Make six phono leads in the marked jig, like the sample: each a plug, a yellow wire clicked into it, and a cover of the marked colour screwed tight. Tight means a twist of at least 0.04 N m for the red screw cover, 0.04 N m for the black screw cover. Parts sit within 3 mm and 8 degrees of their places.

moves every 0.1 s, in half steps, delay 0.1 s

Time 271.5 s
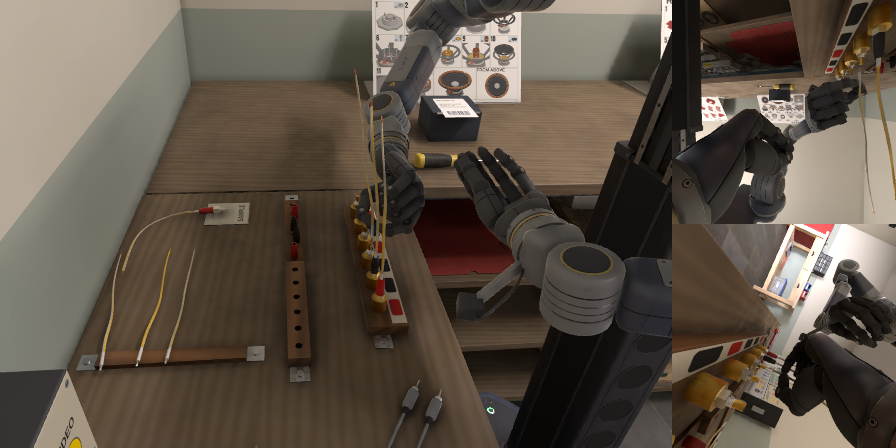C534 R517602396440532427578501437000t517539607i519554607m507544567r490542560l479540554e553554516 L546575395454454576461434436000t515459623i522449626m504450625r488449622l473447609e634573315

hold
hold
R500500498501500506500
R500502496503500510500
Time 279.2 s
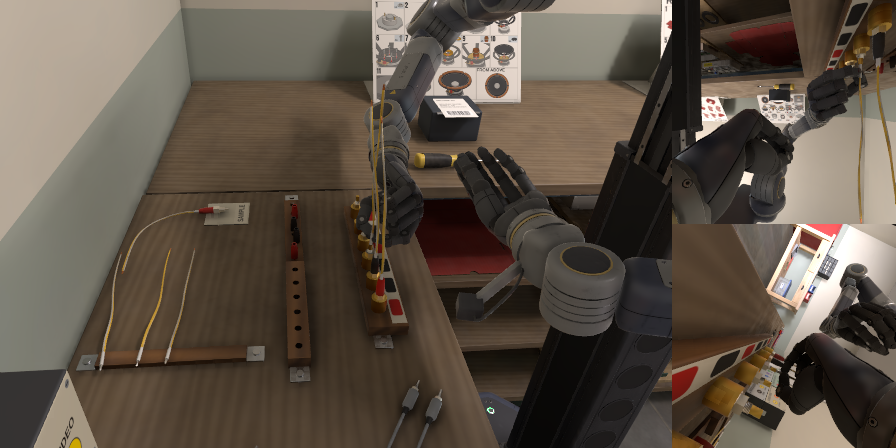C534 R517606396438530427577506437000t517541607i519554609m507545563r490543556l478542550e554557515 L546575395454454576461434436000t515459623i522449626m504450625r488449622l473447609e634573315

Rt502509495i502489492
hold
hold
R500500502t502512493i502487490m500499501
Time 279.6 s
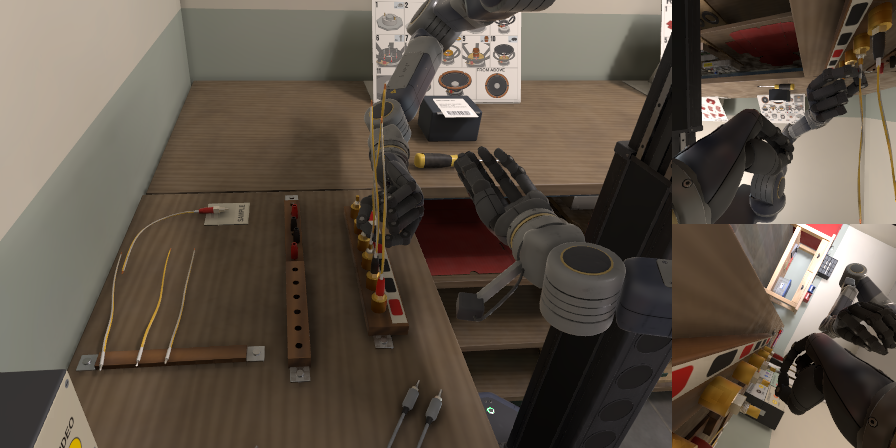C534 R517605396438530427577505437000t518540607i520554609m507546562r489543555l478542550e554557515 L546575395454454576461434436000t515459623i522449626m504450625r488449622l473447609e634573315

Rt502514491i502485488r500500501
Rt503516489i503483486
Ri504484487
Rt503512493i503487490m500501499r500500499
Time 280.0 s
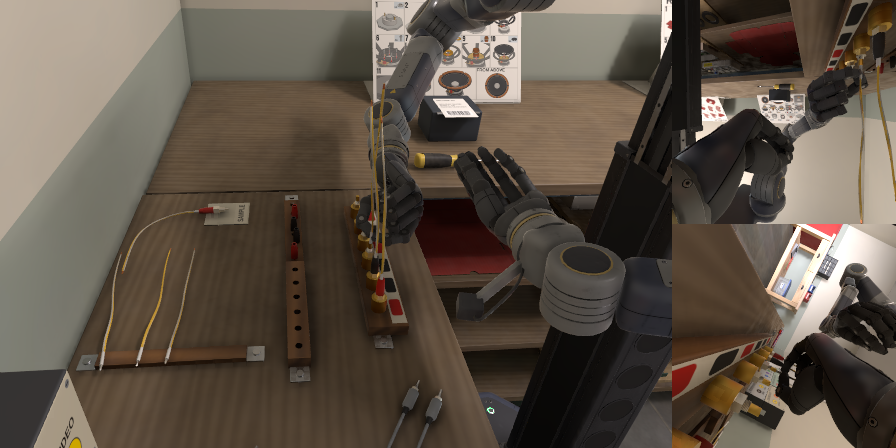C534 R517605396438530427577505437000t517541607i519553609m507545563r490543556l478542550e554557515 L546575395454454576461434436000t515459623i522449626m504450625r488449622l473447609e634573315

Rt502509495i502489492
hold
Rm500500501
Rt502511493i502488490
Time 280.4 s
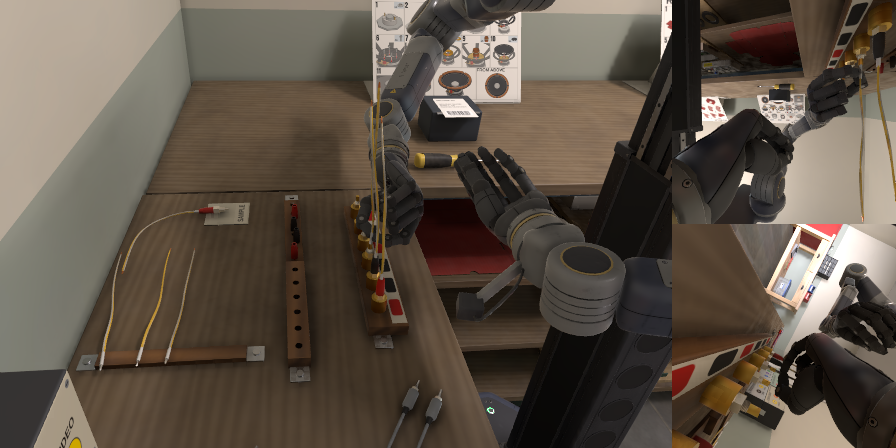C534 R517605396438530427577505437000t518540607i520554609m507546562r490543555l478542550e554557515 L546575395454454576461434436000t515459623i522449626m504450625r488449622l473447609e634573315

Rt501510494i501488491r500500501
Rt501504498i501495497m500500499r500500501
R502500500t501500500i501500500r500500499
R502502500t501498500i501502500r500500499
